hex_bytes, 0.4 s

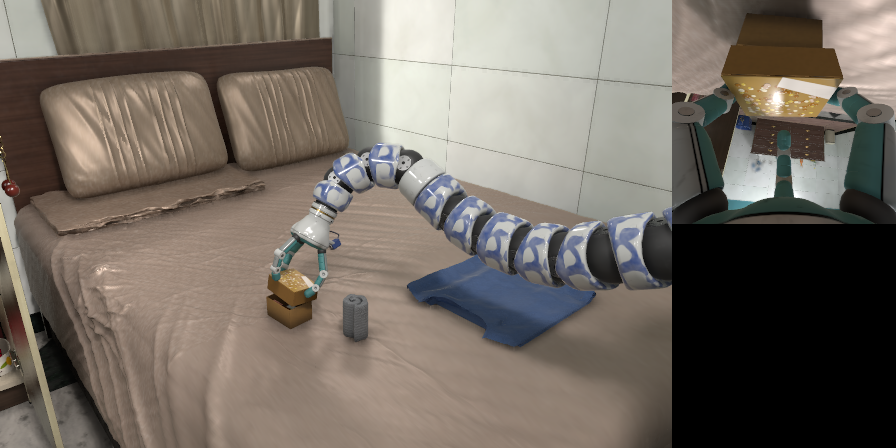R -116 563 1076, -49 80 -35, 33 -20 -92, 83, tips 0 -60 146, 46 30 146, -29 17 145. Camera 668, -1 38 93, 100 2 0

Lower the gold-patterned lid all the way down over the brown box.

7BF7C787880D8037F8852800800800800800800800800800
